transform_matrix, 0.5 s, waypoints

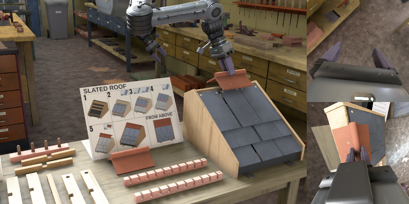R 267 -603 300, 31 -27 -91, 1 -96 29, 21. L 427 382 140, 55 -38 -74, -75 -61 -25, 94. Base. Camera -597 -1732 671, 39 85 -35, 91 -41 1
right matrix: 0.950 0.013 0.311 0.267 0.103 -0.956 -0.275 -0.603 0.294 0.293 -0.910 0.300; gripper: 0.021
left matrix: 0.358 -0.754 0.551 0.427 -0.699 -0.607 -0.377 0.382 0.619 -0.250 -0.745 0.140; gripper: 0.094
base: 0.000 0.000 0.000

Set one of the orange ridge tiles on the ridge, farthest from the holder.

right matrix: 0.949 0.014 0.314 0.330 0.105 -0.956 -0.275 -0.594 0.297 0.294 -0.909 0.275; gripper: 0.000
left matrix: 0.358 -0.754 0.550 0.428 -0.699 -0.607 -0.378 0.382 0.619 -0.250 -0.745 0.140
